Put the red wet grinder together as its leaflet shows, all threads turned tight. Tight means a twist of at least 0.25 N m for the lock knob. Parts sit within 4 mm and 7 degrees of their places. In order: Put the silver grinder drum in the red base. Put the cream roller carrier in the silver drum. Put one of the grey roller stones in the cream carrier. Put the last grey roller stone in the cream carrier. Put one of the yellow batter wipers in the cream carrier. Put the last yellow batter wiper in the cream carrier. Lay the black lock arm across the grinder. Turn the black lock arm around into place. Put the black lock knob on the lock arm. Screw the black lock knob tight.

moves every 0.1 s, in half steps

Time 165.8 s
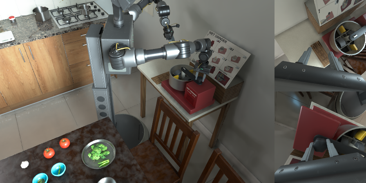C542 R613767582500600500411500546040e565681547 L574748675541591488474499403056e533664738

R501500497500540500500
R499500498500540500500e499494503
R499500498500542500500
R499500498500540500500
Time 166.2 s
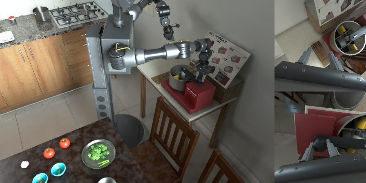C542 R613767582500600500427500569040e565681547 L574748675541591488474499403056e533664738

R499500498500540500500
R499500498500546500500e499496503
R499500498500570500500e500492504 Le500492496
R499500498500598500500
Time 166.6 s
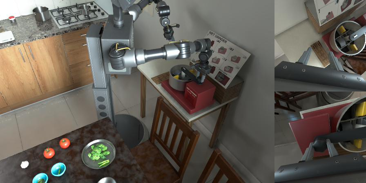C542 R613767581500600500454500589040e565681547 L574748675541591488474499403056e533664738

R499500498500618500500e500510500
R499500498500616500500
R500500500500576500500
R500500500500534500500
